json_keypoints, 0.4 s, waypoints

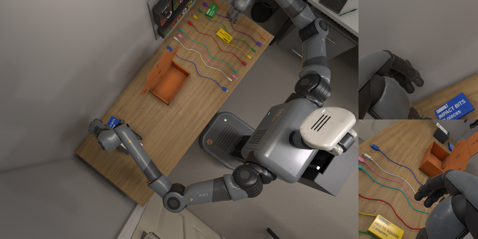R 519 -465 1025, 0 -1 -100, 8 100 -1, 74, tips 16 1 123, 28 92 125, 6 92 124, -17 93 121. L 711 417 1049, 0 0 -100, -99 -14 0, 50, tips 16 -13 123, 27 -80 125, 6 -80 124, -16 -81 121. Base. Camera 394 238 2068, 5 -7 -100, -81 -59 0
{"right": {"points": [518.2, -464.3, 1144.8, 514.8, -512.2, 1025.1, 522.3, -418.1, 1024.5], "thumb": [16.2, 1.2, 123.5], "index": [27.7, 92.0, 124.6], "middle": [5.6, 92.2, 124.3], "ring": [-16.7, 92.5, 121.1]}, "left": {"points": [711.5, 416.8, 1169.2, 676.4, 412.1, 1049.3, 746.0, 422.2, 1049.2], "thumb": [16.3, -13.2, 123.3], "index": [26.6, -80.0, 124.6], "middle": [5.6, -80.1, 124.2], "ring": [-15.6, -80.6, 120.5]}, "base": [0.0, 0.0, 0.000]}

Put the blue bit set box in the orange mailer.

{"right": {"points": [518.6, -464.4, 1060.2, 515.1, -512.3, 940.6, 522.7, -418.3, 939.9], "thumb": [16.4, 1.3, 123.5], "index": [27.6, 91.8, 124.5], "middle": [5.6, 92.3, 124.2], "ring": [-16.6, 92.3, 121.0]}, "left": {"points": [712.7, 416.9, 1084.8, 677.8, 412.2, 964.9, 747.3, 422.3, 964.8], "thumb": [16.4, -13.1, 123.3], "index": [26.4, -80.2, 124.6], "middle": [5.6, -80.2, 124.2]}}
